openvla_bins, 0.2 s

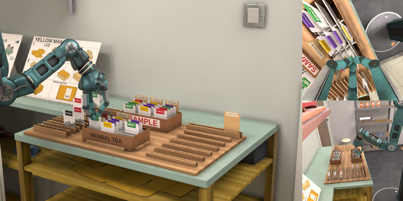R -192 51 1737, 5 97 26, -100 4 6, 0, tips 0 -7 152, 9 5 152, -7 4 151. Base. Camera 614, -1 -96 -27

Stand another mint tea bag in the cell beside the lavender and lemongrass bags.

128 132 129 128 128 128 0 128 123 130 135 132 132 122 132 132 128 128 128
